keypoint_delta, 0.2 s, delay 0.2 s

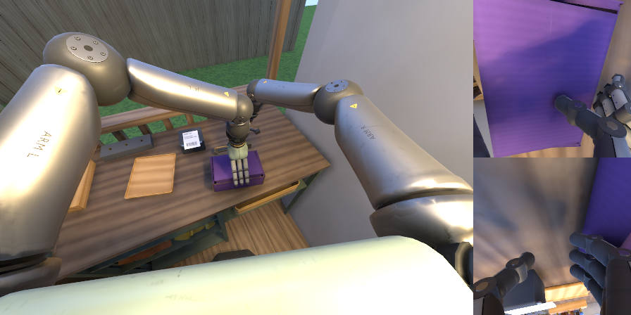R -24 594 520, -41 89 -18, 19 -11 -97, 43, tips 0 -31 145, 23 30 147, 0 29 147, -23 30 146. L 0 560 394, -2 99 10, -20 -10 97, 97, tips 0 13 141, 23 -103 129, 0 -102 130, -23 -103 129. Base. Head -7 53. Camera 657, 0 80 60, 100 0 0

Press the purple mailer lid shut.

R500500500500500504502499495t500500500i500500500m500500500r500500500 L498504503504506485502497498t500490502i500500500m500498498r500500499 B500500500 E499501
